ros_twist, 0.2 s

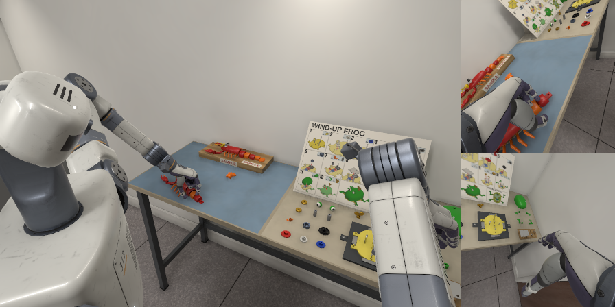R 632 -130 289, 0 0 -100, 100 0 0, 96, tips 15 -12 123, 21 106 124, 4 106 125, -13 107 122, -28 104 102. L 304 498 34, 3 -15 -99, -100 -8 -1, 21, tips 16 -22 125, 15 -71 125, 7 -44 74, -10 -40 66, -22 -39 59. Base. Camera 228 -386 685, 24 85 -48, 96 -29 -3

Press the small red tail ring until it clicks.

right_twist: {linear: {x: 0.000, y: 0.000, z: 0.000}, angular: {x: 0.00, y: 0.00, z: 0.00}}
right_gripper: {position: 0.096}
right_thumb: {thumb_x: 0.000, thumb_y: 0.000, thumb_z: 0.000}
right_index: {index_x: 0.000, index_y: 0.000, index_z: 0.000}
right_middle: {middle_x: 0.000, middle_y: 0.000, middle_z: 0.000}
right_ring: {ring_x: 0.000, ring_y: 0.000, ring_z: 0.000}
right_little: {little_x: 0.000, little_y: 0.000, little_z: 0.000}
left_twist: {linear: {x: 0.000, y: 0.003, z: 0.053}, angular: {x: 0.00, y: 0.00, z: 0.00}}
left_gripper: {position: 0.022}
left_thumb: {thumb_x: 0.000, thumb_y: 0.000, thumb_z: 0.000}
left_index: {index_x: -0.001, index_y: -0.003, index_z: 0.005}
left_middle: {middle_x: 0.000, middle_y: 0.000, middle_z: 0.000}
left_ring: {ring_x: 0.000, ring_y: 0.000, ring_z: 0.000}
left_little: {little_x: 0.000, little_y: 0.000, little_z: 0.000}
cmd_vel: {linear: {x: 0.000, y: 0.000}, angular: {z: 0.00}}
